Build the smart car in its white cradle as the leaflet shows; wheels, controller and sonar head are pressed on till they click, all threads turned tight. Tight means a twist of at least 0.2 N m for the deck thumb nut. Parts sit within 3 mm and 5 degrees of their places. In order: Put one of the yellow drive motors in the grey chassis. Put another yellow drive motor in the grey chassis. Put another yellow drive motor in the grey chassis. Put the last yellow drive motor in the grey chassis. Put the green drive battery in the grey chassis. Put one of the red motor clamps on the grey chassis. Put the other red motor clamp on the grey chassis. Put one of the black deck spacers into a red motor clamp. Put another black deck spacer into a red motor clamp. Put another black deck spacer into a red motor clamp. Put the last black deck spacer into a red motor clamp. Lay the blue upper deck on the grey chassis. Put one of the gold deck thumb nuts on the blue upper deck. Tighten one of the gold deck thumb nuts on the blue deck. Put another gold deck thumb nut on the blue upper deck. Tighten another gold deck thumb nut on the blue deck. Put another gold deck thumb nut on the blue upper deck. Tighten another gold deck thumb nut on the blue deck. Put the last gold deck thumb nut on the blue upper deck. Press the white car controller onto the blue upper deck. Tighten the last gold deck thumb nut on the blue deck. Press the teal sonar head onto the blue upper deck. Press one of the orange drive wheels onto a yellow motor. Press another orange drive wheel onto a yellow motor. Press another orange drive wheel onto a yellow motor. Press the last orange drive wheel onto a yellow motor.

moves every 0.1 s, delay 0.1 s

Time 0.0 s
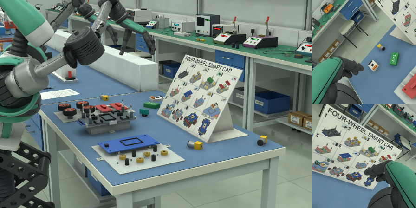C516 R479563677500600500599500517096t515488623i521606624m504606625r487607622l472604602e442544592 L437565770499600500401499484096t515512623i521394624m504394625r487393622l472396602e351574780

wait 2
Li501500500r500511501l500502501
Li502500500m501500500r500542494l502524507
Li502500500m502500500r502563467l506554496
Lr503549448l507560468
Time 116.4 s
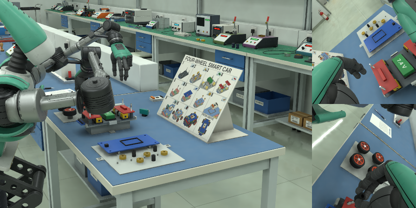C516 R422609680499600500458500591004t515535624i523556626m506553625r490543556l478542551e452581579 L459593709500600499454501589080t515500624i524406625m507406625r490460566l478461560e382582757

R501504498
R500504499
R500504500
R500504500
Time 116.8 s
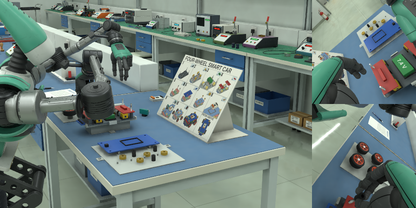C516 R423611679497600504458496591004t515535624i523556626m506553625r490543556l478542551e452584576 L459593709500600499454501589080t515500624i524406625m507406625r490460566l478461560e382582757

R500504500
hold
hold
hold
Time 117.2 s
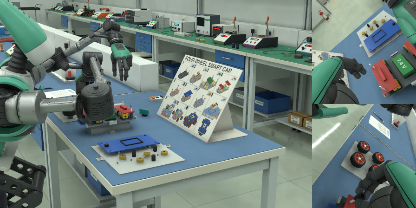C516 R423612679498600504458496591004t515535624i523556626m506553625r490543556l478542551e452585576 L459593709500600499454501589080t515500624i524406625m507406625r490460566l478461560e382582757

R500504499
R500509499t499512496i499494497m500494497
R500514500
R500515500
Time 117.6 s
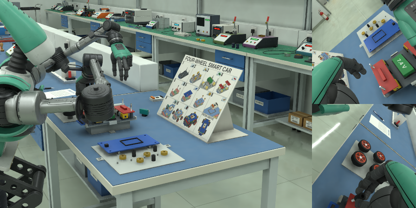C516 R423615679498600504458496591004t515535624i524555625m506554625r490543556l478542551e452586576 L459593709500600499454501589080t515500624i524406625m507406625r490460566l478461560e382582757

R500512500
R500507500
R500503500
hold
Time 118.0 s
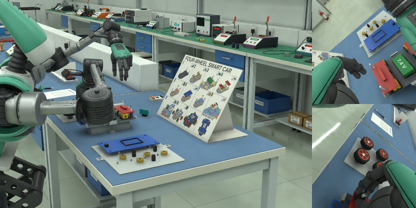C516 R423619679497600504458496591004t515535624i524555625m506554625r490543556l478542551e452588575 L459593709500600499454501589080t515500624i524406625m507406625r490460566l478461560e382582757

hold
Rt500506498i499497499m500497498 Lt500493500i500507500m500506500
Rt501500500i500499500m500499500 Lt500487500i500512500m500511500
Rt500499500i500501500m500501500 L500500500500501500500t500487500i500513500m500512500
Rt500499500i500502500m500502500 Lt500488500i500513500m500512500
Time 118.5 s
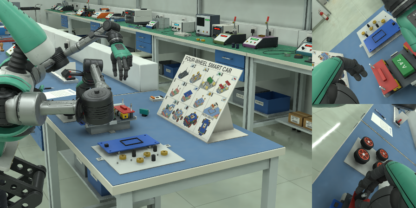C516 R423619679498600504458496591006t515534624i524556625m507555626r490543556l478542551e452588575 L459593709500600499454501589062t515491624i524415625m507414625r490460566l478461560e382582757

R500495500t500498500i500502500m500502500e500494500 Lt500494500i500507500
R500488499500501501500t500497500i500503500m500503500 L500500499t500497500i500502500m500501500l501500499
R500476499t500495500i500506500m500509500r500498504l501498502 L501501492t500501500i500501500m500501500l501500500
R500468496t500497500i500505500m500507500r500499504l500499503 L502504482500502500500t500497500i500504500m500505500
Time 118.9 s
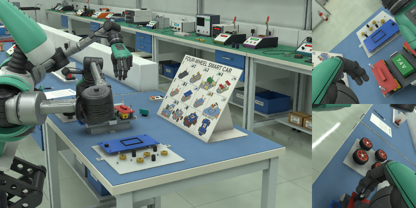C516 R423617679497600504458496591011t515532624i524558625m507557625r490543556l478542551e452586575 L459593709500600499455501589045t515483624i524424625m506423625r490460566l479461560e383582757

R502468486500501500500t500499500r500498507l501498506 L506509466500505500500t499496500m500505500
R506475473499502499500l500500504 L509514453500507500500
R511485457499503499500r500499505l500500502e495496459 L512517443500508500500t500495500i500502500m500502500l500500499
R514493445499504500500r500500502l500500502e491502446 L512517439500509500500t500499500i500500501m500501500l500499500
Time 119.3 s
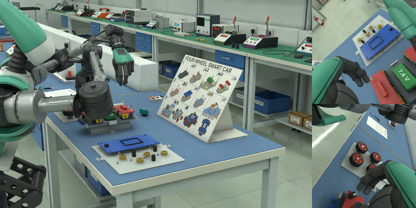C516 R425605672498600503460496592019t515529624i524563625m507564626r490540563l478540557e451582571 L462597694500600500461500592037t515480624i524428625m506427625r490460566l479461560e389583755

R515498438499505500500r500500502e485507438 L512517438500510499500t500497500i500502500m500502500e537499480
R515500437499505500500e479510438 L511517438500510499500t500501500i500499500m500499500
R515499437499505500500l500500501e473510440 L512517438500509499500m500499500
R515499437498505500500e467509441 L512518438500509500500t500501500
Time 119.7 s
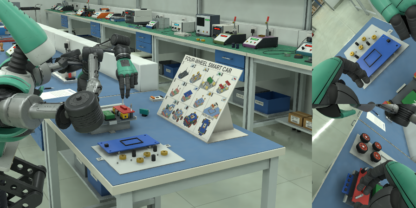C516 R430604647498600503467497594019t515529624i524563625m507564626r490540566l478540558e445584548 L467604669500600500474500597035t515478624i524428625m506428625r490460566l479460560e404583747

R515500436498505500500e461508445 L512518438500510500500l500501500
R516500436498504500500l501499501e456505449 L512517438499510499500
R515500436498504500500e451503452 L511517438499509499500
R515500437498505500500 L512518439499509500500
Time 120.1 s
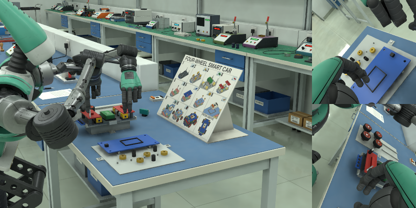C516 R436604622499600502473498596019t515529624i524563625m507564626r490540566l479539560e430588526 L472612644500600501487499599036t515479624i524427625m506427625r490460566l479461560e419583732

R516499437498505500500 L513517439500509500500
R516500439498505500500 L512518439500509499500
R513503447499504500500 L511518441499509499500e519505445
R510508459499503500500 L511520446499508499500e514505447
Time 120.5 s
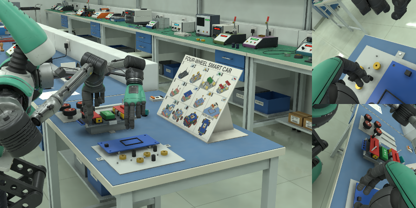C516 R442603597499600500480499598019t515529624i524563625m507564626r490540566l479539560e409588512 L476619619500600501500499600036t515479624i524427625m506427625r490460566l479461560e430586711

R506510476 L509521459499506499500
R503509489499501500500 L506523473500504499500
R501505497 L504519488
L501514497
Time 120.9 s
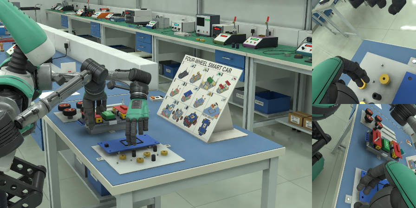C516 R444607588499600500482500598019t515529624i524563625m507564626r490540566l479539560e398587508 L479628604500600501508499600036t515479624i524427625m506427625r490460566l479461560e434589693

L500507500499500500500
hold
hold
hold
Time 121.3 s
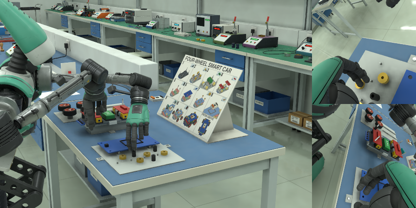C516 R444607588499600500482500598019t515529624i524563625m507564626r490540566l479539560e397587508 L479631603500600500508500600036t515479624i524427625m506427625r490460566l479461560e434591692

L500499501
hold
hold
L500499501
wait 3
L500506500t500495500i500505500m500505500
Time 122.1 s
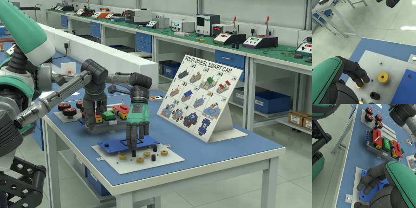C516 R444607588499600500482500598019t515529624i524563625m507564626r490540566l479539560e398587508 L479630604501600500508500600036t515479624i524427625m506427625r490460566l479461560e434591693

L500512500
L500516500i500506500m500505500
L500514500t500496500i500506500m500505500
L500511500t500496500i500506500m500505500
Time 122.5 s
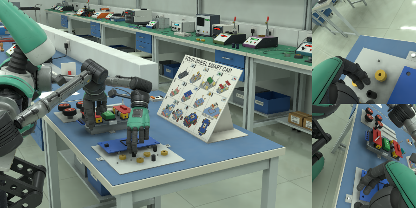C516 R444607588499600500482500598019t515529624i524563625m507564626r490540566l479539560e398587508 L479635604500600500508500600026t515474624i524433626m506433625r490460566l479461560e434593693

L500506500t500496500i500506500m500505500
Lt500496500i500506500m500505500
Lt500496500i500506500m500505500
L499500500t500496500i500506500m500505500
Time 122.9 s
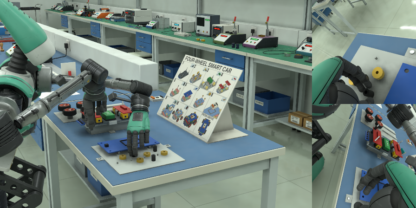C516 R444607588499600500482500598019t515529624i524563625m507564626r490540566l479539560e398587508 L479638604501600501508499600014t515469624i524441626m506439625r490460566l479461560e434595693

Lt500496500i500506500m500505500
Lt500495500i500506499m500505500
Lt500501500i499501499m500505500
Lt500497499i499503499m500501499
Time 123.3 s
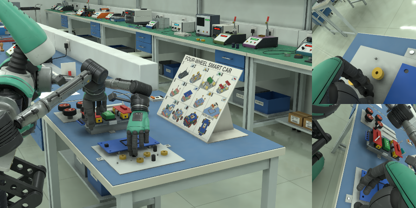C516 R444607588499600500482500598019t515529624i524563625m507564626r490540566l479539560e398587508 L479638604501600500508499600006t515467625i525446626m507445626r490460566l479461560e434595693

L500499500t501491497i499505498m500502498r500500499l500499499
L500497500t501487496i499507498m499502498r500500497l501500497
L500494500t502489497m499504498l501500497
L499490500r500500497l501499497
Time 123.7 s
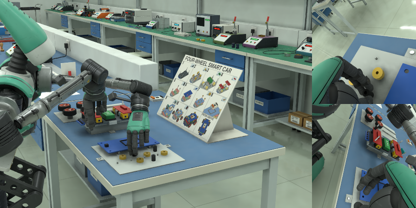C516 R444607588499600500482500598019t515529624i524563625m507564626r490540566l479539560e398587508 L479637604500600500508499600004t514465624i525447626m506445625r490460564l479461558e434595693

L498485502r500500497l501499497e500489502
L493477509500502500500r500500497
L487470517500503499500r500500497l500500498
L478463527500504500500
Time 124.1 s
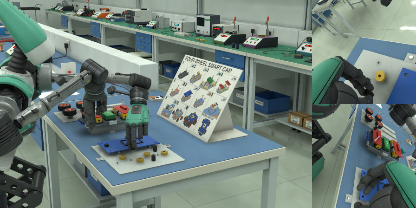C516 R444607588499600500482500598019t515529624i524563625m507564626r490540566l479539560e397586508 L478630606501600500510500600004t514465624i525447626m506445625r490460560l479460554e434591694

L471459535500505500500t502490497i498507497r500499497l500500498
L465462542501506500500t502488496i497508497m500505497l500499498e488486544
L462469546501507500500t503487496m500506497e483490548
L459481550500507501500r499499499l500499499e479497549
